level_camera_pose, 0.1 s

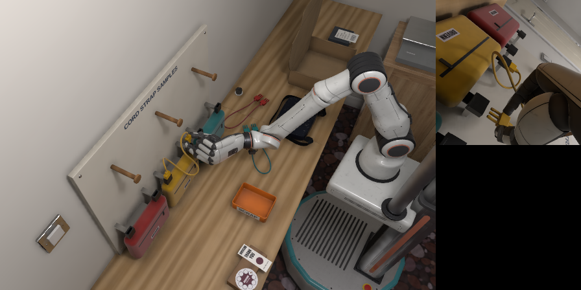R -103 1111 834, -88 -2 47, -47 2 -88, 10, tips 22 45 177, 22 87 178, 9 64 89, -15 61 79, -31 60 72. Camera 1368, 0 81 59, 100 0 0
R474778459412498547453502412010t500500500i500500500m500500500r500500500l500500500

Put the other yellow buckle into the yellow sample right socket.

R474780459412498547453502412000t502514497i502487496l501500500
